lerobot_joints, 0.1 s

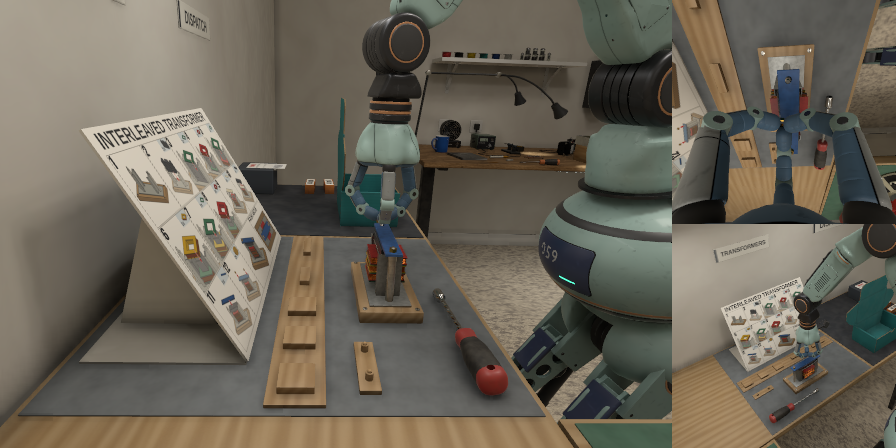R joints -8 22 115 -1 35 -133, 419 63 118, 0 1 -100, -78 62 0, 5, tips 0 -13 133, 8 4 132, -8 4 132. Torso joints 264. Base. Camera 575 658 311, -13 -94 -31, -99 13 3
{"j1.pos": -7.9, "j2.pos": 21.9, "j3.pos": 114.7, "j4.pos": -1.3, "j5.pos": 34.8, "j6.pos": -132.5, "grip.pos": 3, "thumb_x.pos": 0.0, "thumb_y.pos": -13.2, "thumb_z.pos": 132.5, "index_x.pos": 7.6, "index_y.pos": 4.2, "index_z.pos": 132.2, "middle_x.pos": -7.8, "middle_y.pos": 4.4, "middle_z.pos": 132.2, "t1.pos": 264.0, "forward.pos": 0.0, "left.pos": 0.0, "turn_left.pos": 0.0}

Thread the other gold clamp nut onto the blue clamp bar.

{"j1.pos": -4.7, "j2.pos": 21.0, "j3.pos": 116.8, "j4.pos": -1.4, "j5.pos": 33.7, "j6.pos": -155.6, "grip.pos": 0, "thumb_x.pos": 0.0, "thumb_y.pos": -10.3, "thumb_z.pos": 130.9, "index_x.pos": 4.5, "index_y.pos": 1.4, "index_z.pos": 129.3, "middle_x.pos": -4.6, "middle_y.pos": 2.3, "middle_z.pos": 129.6, "t1.pos": 264.0, "forward.pos": -0.1, "left.pos": 0.0, "turn_left.pos": 0.0}
